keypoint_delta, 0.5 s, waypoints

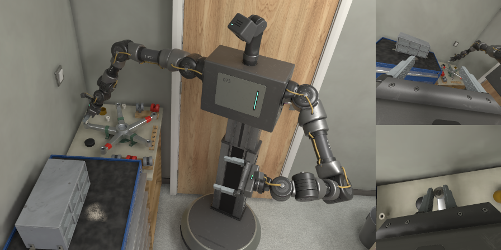R -550 1236 1493, -58 82 -1, -3 0 100, 25. L 162 878 782, -92 7 38, 36 -23 90, 110. Base. Camera 1360, 3 64 76, 100 -4 0

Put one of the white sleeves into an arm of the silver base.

R500522500499501524500501475 L500500500
